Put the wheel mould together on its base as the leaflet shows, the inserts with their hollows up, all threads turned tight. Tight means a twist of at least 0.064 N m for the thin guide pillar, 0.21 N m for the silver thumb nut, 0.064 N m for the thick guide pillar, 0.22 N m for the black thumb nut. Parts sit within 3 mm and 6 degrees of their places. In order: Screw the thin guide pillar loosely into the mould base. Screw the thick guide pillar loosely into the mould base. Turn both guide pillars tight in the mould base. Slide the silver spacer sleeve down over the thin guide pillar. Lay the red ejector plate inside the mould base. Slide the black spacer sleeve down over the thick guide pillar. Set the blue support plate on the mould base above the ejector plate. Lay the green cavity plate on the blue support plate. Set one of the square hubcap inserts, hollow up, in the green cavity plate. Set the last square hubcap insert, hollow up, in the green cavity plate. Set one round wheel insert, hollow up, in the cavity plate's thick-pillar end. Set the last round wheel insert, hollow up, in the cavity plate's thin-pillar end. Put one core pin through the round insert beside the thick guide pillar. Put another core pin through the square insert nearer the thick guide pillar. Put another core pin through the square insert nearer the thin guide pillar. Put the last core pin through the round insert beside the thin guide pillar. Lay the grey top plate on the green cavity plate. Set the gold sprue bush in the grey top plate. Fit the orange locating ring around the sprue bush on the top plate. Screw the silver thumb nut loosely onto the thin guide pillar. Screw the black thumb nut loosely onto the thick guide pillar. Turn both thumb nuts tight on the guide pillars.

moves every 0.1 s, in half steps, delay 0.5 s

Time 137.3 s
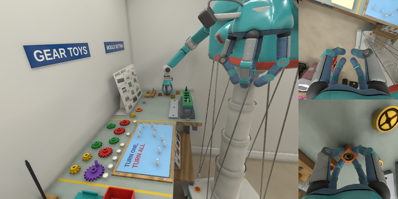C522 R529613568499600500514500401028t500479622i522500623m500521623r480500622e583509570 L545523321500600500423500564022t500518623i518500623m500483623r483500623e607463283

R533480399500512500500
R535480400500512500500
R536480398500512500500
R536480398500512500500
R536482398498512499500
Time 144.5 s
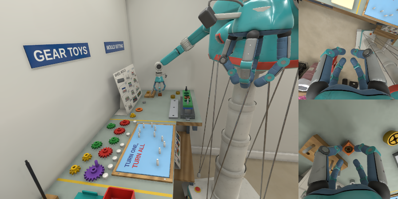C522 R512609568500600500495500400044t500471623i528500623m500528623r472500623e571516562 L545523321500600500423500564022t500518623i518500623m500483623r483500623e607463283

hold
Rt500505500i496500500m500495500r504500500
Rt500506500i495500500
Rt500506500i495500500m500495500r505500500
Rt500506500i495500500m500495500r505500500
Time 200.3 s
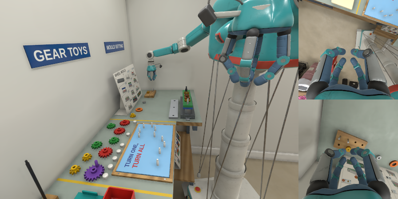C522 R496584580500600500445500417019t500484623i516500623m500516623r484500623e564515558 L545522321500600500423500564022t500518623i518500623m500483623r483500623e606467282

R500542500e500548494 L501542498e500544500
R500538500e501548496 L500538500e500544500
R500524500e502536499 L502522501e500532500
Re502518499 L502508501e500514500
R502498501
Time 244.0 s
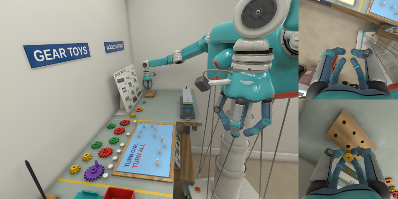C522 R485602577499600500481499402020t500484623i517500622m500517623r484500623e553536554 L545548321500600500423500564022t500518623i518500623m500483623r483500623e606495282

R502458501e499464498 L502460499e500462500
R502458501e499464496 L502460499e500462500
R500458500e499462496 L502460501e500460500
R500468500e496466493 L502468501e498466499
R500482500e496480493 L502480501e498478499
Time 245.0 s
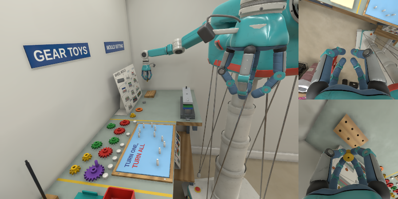C522 R485581577499600500482500402019t500484623i517500622m500517623r484500623e552515552 L545527321500600500423500564022t500518623i518500623m500483623r483500623e606473282

R512496489500502500500
R525496472500504500500
R545498453500504500500
R560496436499506502500
R570496424500506500500
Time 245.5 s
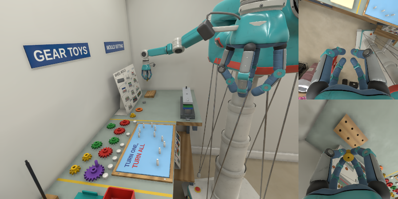C522 R485581577499600500482500402019t500484623i517500622m500517623r484500623e552515551 L545527321500600500423500564022t500518623i518500623m500483623r483500623e606473282

R571496419498506499500i478500487m499476486
R569496418498506499500
R569494420498508499500
R571494419500508500500
R572496417500508500500
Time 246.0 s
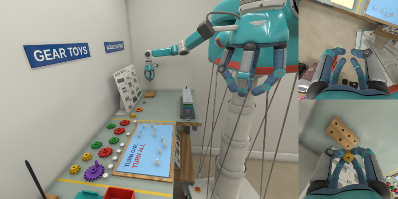C522 R495581566499600500478500403019t500484623i517500622m500517623r484500623e570523560 L545527322500600500423500564022t500518623i518500623m500483623r483500623e606473282

R569496420498506499500
R571496420498506499500
R571496419498508499500
R571496419500508500500e536530483
R571496420500506500500e531532478
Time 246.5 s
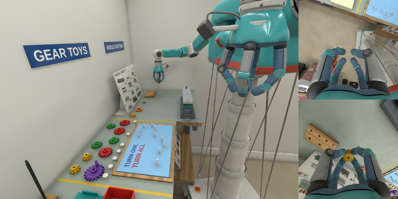C522 R515581544499600501471500404019t500484623i517500622m500517623r484500623e587528563 L545527321500600500423500564022t500518623i518500623m500483623r483500623e606473282

R571498420500506500500e524526480
R571498420499508498500e511512491
R569496420499508498500e506516487
R565496427500506500500e503518484
R559496434500506500500e496514486
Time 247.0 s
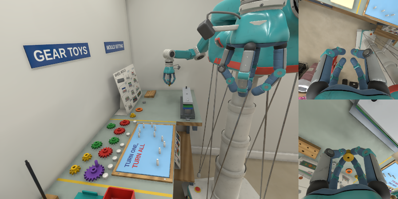C522 R532580524499600500465500406019t500484623i517500622m500517623r484500623e595533561 L545527322500600500423500564022t500518623i518500623m500483623r483500623e606473282

R543502450
R527510470
R514514487499502498500
R506512495
R501510498500500500500m499476486
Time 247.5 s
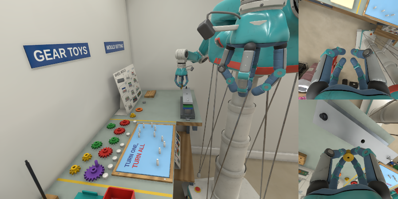C522 R552580501499600500459500409019t500484623i517500622m500517623r484500623e598539556 L545527321500600500423500564022t500518623i518500623m500483623r483500623e606473282

R500508500m499476486
R500504500m499476486
Rm499476486
Rm499476486
Rm499476486
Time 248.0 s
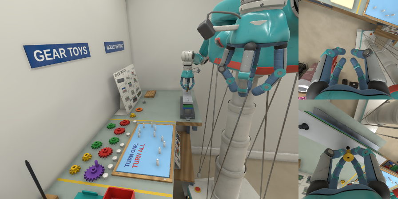C522 R557584495500600500457500410019t500484623i517500622m500517623r484500623e600541553 L545527321500600500423500564022t500518623i518500623m500483623r483500623e606473282

Rm499476487
R502498501m499476487
Rm499476486
Rm499476486
Rm499476486
Rm499476486
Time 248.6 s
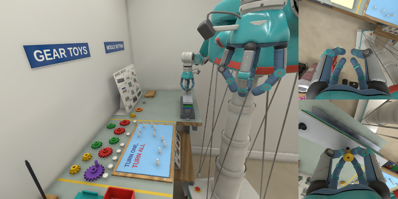C522 R557585495500600500457500410019t500484623i517500622m500517623r484500623e600541553 L545527321500600500423500564022t500518623i518500623m500483623r483500623e606473282

Rm499476486
R499502502m499476486
R501510504502500501500i478499487m498476486
R503514503i478499487m498476486
R502514501502500501500i478499487m498476486
R502514501i478499487m498476486
R502514501i478499487m498476486
R502510501i478499487m498476486
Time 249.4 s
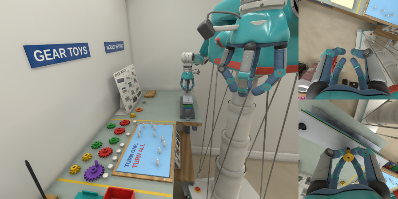C522 R557586496500600500457500410019t500484623i517500622m500517623r484500623e600541554 L545527321500600500423500564022t500518623i518500623m500483623r483500623e606473282

Ri478499487m498476486
Ri478499487m498476486
Ri478499487m498476486
Ri478499487m498476486
Ri478499487m498476486
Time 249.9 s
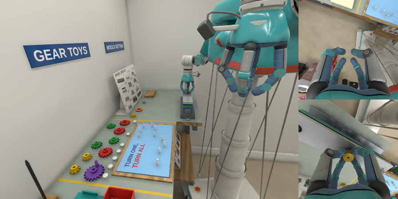C522 R557590496499600501457501410019t500484623i517500622m500517623r484500623e601541553 L545527321500600500423500564022t500518623i518500623m500483623r483500623e606473282

Ri478499487m498476486r523499487
Ri478499487m498476486r523499487
Rt500516491i479499487m498477486r522499487
R500498500t500508496i489500495m499488495r511500495
R500498500500502500500t500499500i500500501m500500501r501500500
Rt500498500i502500500m500502500r499500500
R502498501500500500500t500498500i502500500m500502500r498500500
R500484500t500497499i503500499m500503499r497500499
R498460501t500492500i508500500m500509500r491500500
R468458501500502500500t500484500i517500500m500517499r483500500
R427478500500508500500t500483500i517500500m500518499r482500500
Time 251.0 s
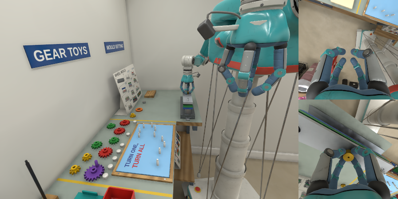C522 R557591496499600501456501410023t500482623i519500623m500519624r482500624e602542553 L545527321500600500423500564022t500518623i518500623m500483623r483500623e606473282

R398496500498514499500i512500500m500512500e420502483 L500498500
R389502501498516499500m500506500e413492485
R389500501500514500500
R389500501500514500500
R391502502500514500500
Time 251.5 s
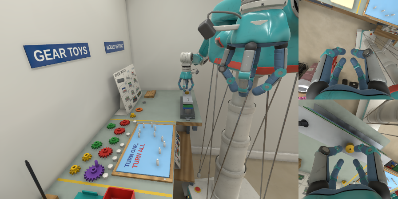C522 R553584496499600501455501410047t500469623i530500623m500530623r471500623e598541553 L545527321500600500423500564022t500518623i518500623m500483623r483500623e606473282

R389504501499514502500
R389506501499516502500
R391506502499514502500
R392508500499514502500
R392510500502514501500
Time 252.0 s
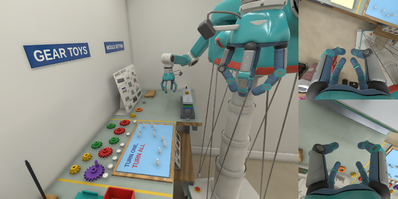C522 R520585496501600500442501418064t500461623i539500623m500539623r461500623e572540545 L545527321500600500423500564022t500518623i518500623m500483623r483500623e606473282

R393510503502514501500
R397508504499514502500
R416508503499512502500
R441504502502510501500
R468502503
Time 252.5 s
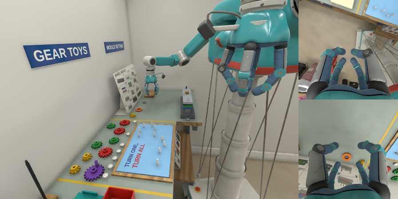C522 R489588496500600500432500427064t500461623i539500623m500539623r461500623e553535532 L545527321500600500423500564022t500518623i518500623m500483623r483500623e606473282

R489500503
R499498502499500502500
hold
hold
R502504501 L502504501
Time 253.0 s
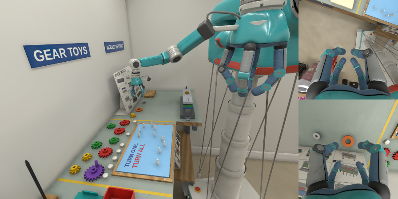C522 R469590496501600500425501433064t500461623i539500623m500539623r461500623e538526517 L545527321500600500423500564022t500518623i518500623m500483623r483500623e606473282

R502518501e502524494 L502516501e500520500
R502534499e504544493 L502532501e500536500
R502544499e502552492 L502546499e500546500
R500548500e501550490 L501550498e500548500
R502546501e502548492 L502546501e500546500
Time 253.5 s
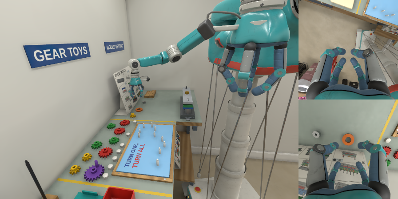C522 R469590497500600500425500434064t500461623i539500623m500539623r461500623e538527517 L545528321500600500423500564022t500518623i518500623m500483623r483500623e606473282

R502538501e501544496 L502538501e500540500
R502530501e501542498 L502530501e500536500
R500516500e502536501 L502516501e500524500
L502502501
R502496501
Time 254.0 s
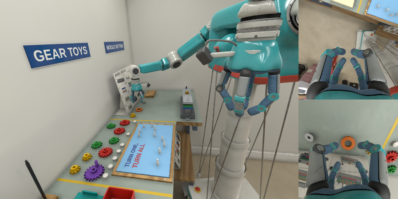C522 R469603497500600500425500434064t500461623i539500623m500539623r461500623e539539515 L545540321500600500423500564022t500518623i518500623m500483623r483500623e606485282

hold
hold
R502514501
R504530501
R504536501
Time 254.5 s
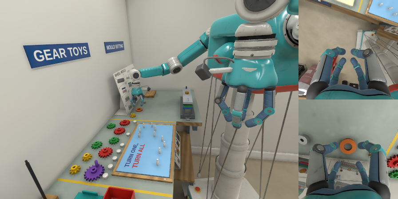C522 R469607497500600500425500433064t500461623i539500623m500539623r461500623e539546515 L545544321500600500423500564022t500518623i518500623m500483623r483500623e606490282

R504536501
R502530501
R502524501
R500512500
R500502500
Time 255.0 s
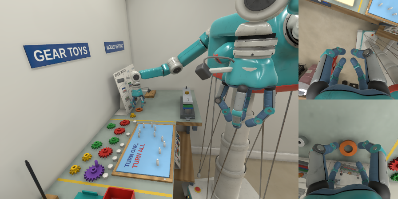C522 R470613497500600500425500434064t500461623i539500623m500539623r461500623e539547513 L545544321500600500423500564022t500518623i518500623m500483623r483500623e606490282

hold
hold
R502498501500502500500t500505500i495500500m500495500r505500500
hold
Rt500505500m500495500r505500500
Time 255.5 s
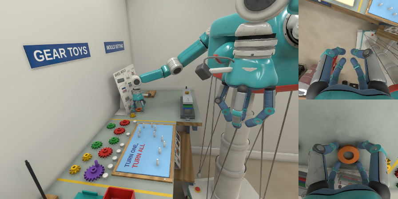C522 R469618497500600500425500433064t500461623i539500623m500539623r461500623e539547511 L545544321500600500423500564022t500518623i518500623m500483623r483500623e606490282

Rt500505500i496500500m500495500r505500500
Rt500505500i496500500m500495500r505500500
Rt500505500i496500500m500495500r505500500
Rt500501500i499500500m500498500r501500500
Rt500507498i490500498m500489497r510500497
Rt500513495i481500493m500479492r519500493
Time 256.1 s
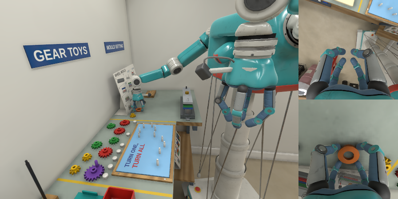C522 R470618497500600500425500434053t500467623i534500623m500534623r467500623e539547510 L545544321500600500423500564022t500518623i518500623m500483623r483500623e606490282

Rt500518493i475500490m500474489r525500490
hold
hold
hold
R500492500 L502494501
R500478500e501484496 L502480501e500484500
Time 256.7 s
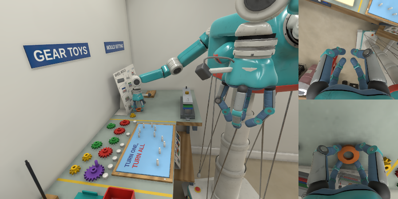C522 R470618497500600500425500434047t500470623i531500623m500531623r470500623e539547510 L545544321500600500423500564022t500518623i518500623m500483623r483500623e606490282

R502462501e504470495 L502464501e500468500
R502450499e503462497 L502450501e500458500
R502448499500498500500e504464499 L502448501e500458500
R502452501e502464499 L502454501e500460500
R502460501e503462497 L502460501e500462500
R502460499e501462496 L502460499e500462500
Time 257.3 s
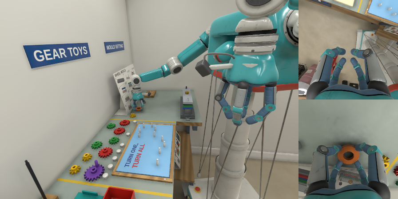C522 R469615497500600500425500434047t500470623i531500623m500531623r470500623e539546510 L545541321500600500423500564022t500518623i518500623m500483623r483500623e606489282

R502466501e500462492 L502468499e500466500
R502482501e499472489 L502482501e498478499
Re498488493
hold
hold
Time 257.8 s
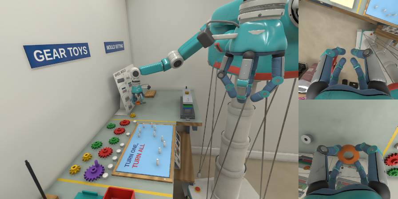C522 R469603497500600500425500433047t500470623i531500623m500531623r470500623e539535510 L545529321500600500423500564022t500518623i518500623m500483623r483500623e606477282

hold
R525490501
R550484500
R577480499
R594476498
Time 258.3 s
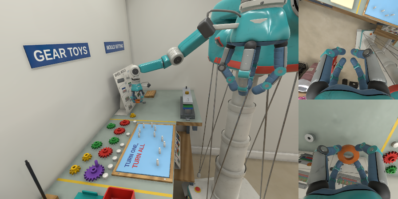C522 R470601497500600500425500433047t500470623i531500623m500531623r470500623e539530508 L545527321500600501423500564022t500518623i518500623m500483623r483500623e606472282

R602474498
R605472497
R607472496
R607472496
R607470497
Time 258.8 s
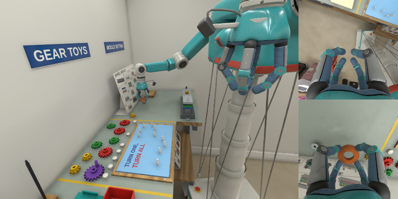C522 R482598497500600500425500434047t500470623i531500623m500531623r470500623e549539516 L545526322500600500423500564022t500518623i518500623m500483623r483500623e606472282

R607470497e577514535
R607472497e568496553
R607474497e557478570
R607474497e549466576
R607474497e541458576
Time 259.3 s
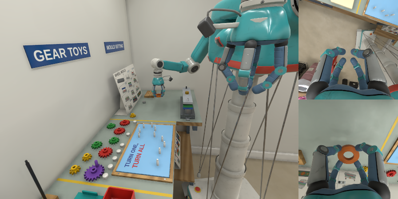C522 R513590496499600500425500434047t500470623i531500623m500531623r470500623e577551529 L545526321500600500423500564022t500518623i518500623m500483623r483500623e606472282

R601474498e530452571
R590478499e525458557
R565490498e526476532
R540502499
R519508499
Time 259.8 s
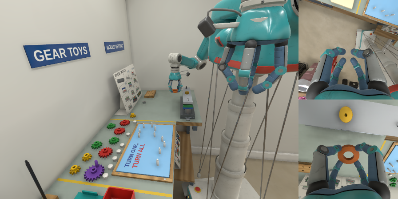C522 R542584496499600501425500433047t500470623i531500623m500531623r470500623e592545546 L545526321500600500423500564022t500518623i518500623m500483623r483500623e606472282

R504512499500498500500
R500510500
R500508500
hold
R500500500
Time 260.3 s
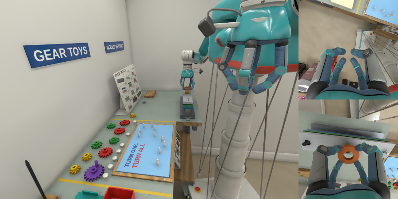C522 R558583495500600500425500433047t500470623i531500623m500531623r470500623e599539554 L545526321500600500423500564022t500518623i518500623m500483623r483500623e606472282

hold
hold
hold
hold
hold
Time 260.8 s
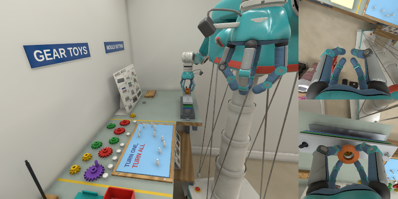C522 R557585495500600500426500433047t500470623i531500623m500531623r470500623e599539554 L545526321500600500423500564022t500518623i518500623m500483623r483500623e606472282

R501502502501500498500
R501508504
R499510504501500498500
R499510502
R500512500
R502512501
R502512501
R501510498
R501506498
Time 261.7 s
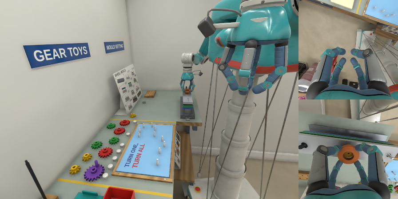C522 R557587496501600501426501433047t500470623i531500623m500531623r470500623e599539554 L545526321500600500423500564022t500518623i518500623m500483623r483500623e606472282

hold
R502498501
hold
hold
hold
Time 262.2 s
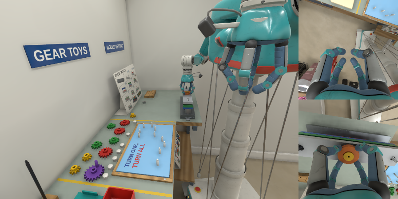C522 R557591496501600501426501433047t500470623i531500623m500531623r470500623e600540554 L545526321500600500423500564022t500518623i518500623m500483623r483500623e606472282

R500498500500502500500t500509497i487500496m501487496r512500496
Rt500499500i499500500m500499500r501500500
Rt500499500i501500500m500501500r499500500
R500494500t500498500i502500500m500502500r498500500
R499474502t500497500i503500500m500503500r497500500
R490454505500498500500t500494500i506500500m500506500r494500500
R457462519500490500500i505500500m500505500
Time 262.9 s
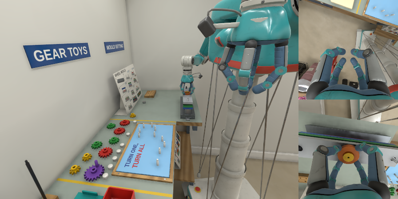C522 R557591496501600501425501433048t500470623i531500623m500531623r470500623e600540554 L545526321500600500423500564022t500518623i518500623m500483623r483500623e606472282

R422482534500484500500
R401492540499482502500
R398494543499482502500t500499500
R400496544499482502500r499500500
R398498543499480502500
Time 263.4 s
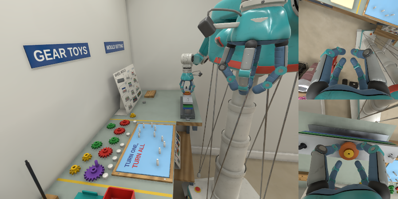C522 R556585497501600500426501432059t500464623i536500623m500536623r465500623e596538555 L545526321500600500423500564022t500518623i518500623m500483623r483500623e606472282

R399506542500480500500
R400512542500482500500
R400520542499482502500
R402524543499482502500
R405530541502482501500
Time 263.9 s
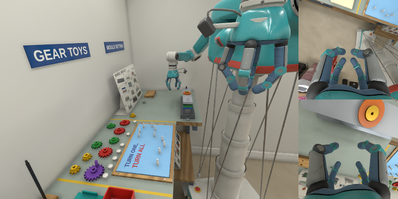C522 R529583508500600500439500421063t500462623i538500623m500538623r462500623e580531557 L545526321500600500423500564022t500518623i518500623m500483623r483500623e606472282

R405532541502482501500
R407532540500482500500
R414530538499482502500
R433524531501486502500
R456516523502492501500
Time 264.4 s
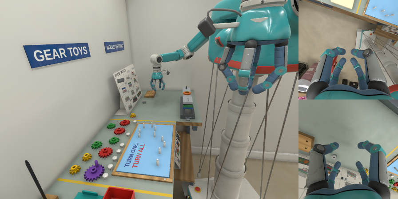C522 R504588518500600500452500412063t500461623i538500623m500538623r462500623e567528553 L545526321500600500423500564022t500518623i518500623m500483623r483500623e606472282

R480506513
hold
R502498501
hold
hold
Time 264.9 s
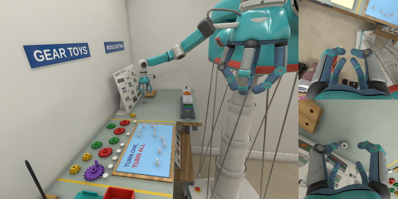C522 R479597528500600500468500405063t500461623i538500623m500538623r462500623e548525538 L545526321500600500423500564022t500518623i518500623m500483623r483500623e606472282

R500508500e504518495 L500508500e500512500
R500524500e504538493 L502524501e500528500
R502536499e506550493 L502536501e500538500
R502534501e506548495 L502536501e500538500
R502526501e506538495 L502526499e500530500
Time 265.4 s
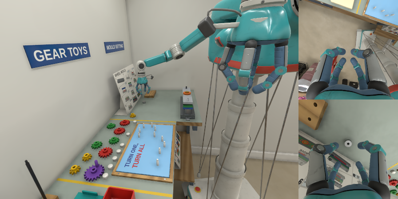C522 R478597529500600500468500405063t500461623i538500623m500538623r462500623e547525537 L545526321500600500423500564022t500518623i518500623m500483623r483500623e606472282

Re504522495 L502510499e500514500
hold
hold
hold
hold
